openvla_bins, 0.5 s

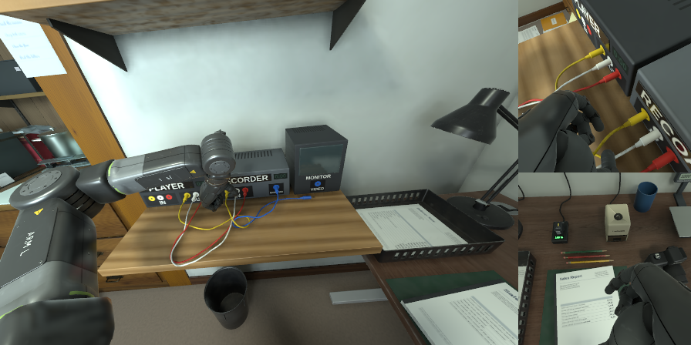R 459 137 171, -8 45 89, 89 43 -13, 50, tips 15 2 125, 15 91 125, 7 43 74, -10 40 66, -21 39 60. L -103 85 556, 42 52 75, 90 -32 -28, 14, tips 17 -27 107, 17 -68 108, 6 -43 74, -10 -40 66, -22 -39 60. Base. Head 33 22. Camera 407, -9 -86 -50

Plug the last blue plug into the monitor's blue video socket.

128 128 128 128 128 128 132 128 128 128 128 128 128 128 128 128 128 128 128 128 128 128 173 126 107 127 172 184 160 129 151 142 127 108 142 128 128 128 128 128 128 128 128 128 128 128 128 128 128
